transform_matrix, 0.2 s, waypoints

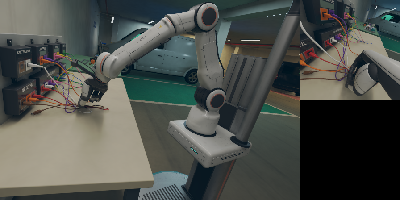R 618 -264 881, 34 -7 -94, -21 -98 0, 0, tips 24 58 156, 26 77 158, 9 61 105, -14 57 94, -30 56 85. Base. Camera 709 496 1210, -50 -80 -31, -86 47 18
matrix: 0.916 -0.208 0.343 0.618 -0.194 -0.978 -0.074 -0.264 0.351 0.002 -0.937 0.881; gripper: 0.000; thumb: 0.024 0.058 0.156; index: 0.026 0.077 0.158; middle: 0.009 0.061 0.105; ring: -0.014 0.057 0.094; little: -0.030 0.056 0.085
base: 0.000 0.000 0.000

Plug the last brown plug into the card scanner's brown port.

matrix: 0.917 -0.207 0.342 0.613 -0.193 -0.978 -0.074 -0.264 0.350 0.002 -0.937 0.891; thumb: 0.025 0.069 0.150; index: 0.028 0.067 0.152; middle: 0.009 0.061 0.100; ring: -0.014 0.057 0.090; little: -0.029 0.056 0.081
